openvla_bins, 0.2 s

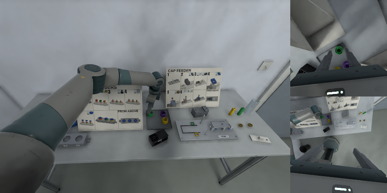R 277 -198 220, 0 75 66, 98 14 -16, 128. L 36 90 857, -11 72 69, 34 -63 70, 56. Base. Camera 702, 0 -75 -66

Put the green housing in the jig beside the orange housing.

128 128 128 128 128 128 255 128 139 137 128 128 128 111 128 128 128
